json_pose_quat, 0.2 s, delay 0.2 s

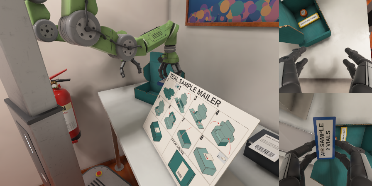R 492 -254 175, 0 -1 -100, 10 100 -1, 45, tips 19 -30 146, 18 30 146, -18 30 146, -18 -30 146. L 520 65 146, -12 -36 -93, -85 52 -9, 103, tips 18 60 147, 18 -59 147, -18 -60 147, -18 60 147. Base. Camera -257 -682 490, 68 60 -42, 64 -77 -7
{"right": {"position": [0.492, -0.254, 0.175], "rotation": [0.002, 0.049, 0.999, -0.004], "gripper": 0.045, "thumb": [0.019, -0.030, 0.146], "index": [0.018, 0.030, 0.146], "middle": [-0.018, 0.030, 0.146], "ring": [-0.018, -0.030, 0.146]}, "left": {"position": [0.520, 0.065, 0.146], "rotation": [0.140, 0.472, -0.860, 0.130], "gripper": 0.103, "thumb": [0.018, 0.060, 0.147], "index": [0.018, -0.059, 0.147], "middle": [-0.018, -0.060, 0.147], "ring": [-0.018, 0.060, 0.147]}, "base": [0.000, 0.000, 0.000]}

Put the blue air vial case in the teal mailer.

{"right": {"position": [0.516, -0.160, 0.143], "rotation": [0.001, 0.044, 0.999, 0.000], "gripper": 0.030, "thumb": [0.019, -0.018, 0.143], "index": [0.018, 0.012, 0.141], "middle": [-0.018, 0.011, 0.141], "ring": [-0.018, -0.012, 0.141]}, "left": {"position": [0.530, 0.048, 0.123], "rotation": [0.170, 0.583, -0.778, 0.157], "index": [0.018, -0.060, 0.147]}}
